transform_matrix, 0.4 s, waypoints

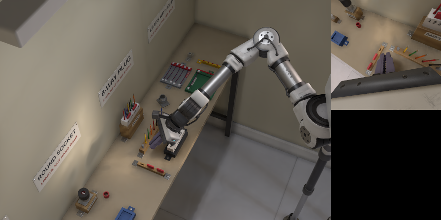R 812 -18 96, 60 23 -77, 35 -94 0, 4. Camera 596 928 1534, 10 -61 -79, -99 -13 -3
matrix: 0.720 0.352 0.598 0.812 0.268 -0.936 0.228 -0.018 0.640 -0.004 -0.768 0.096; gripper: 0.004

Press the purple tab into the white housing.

matrix: 0.498 0.764 0.411 0.773 0.584 -0.646 0.492 -0.061 0.641 -0.005 -0.767 0.094; gripper: 0.000
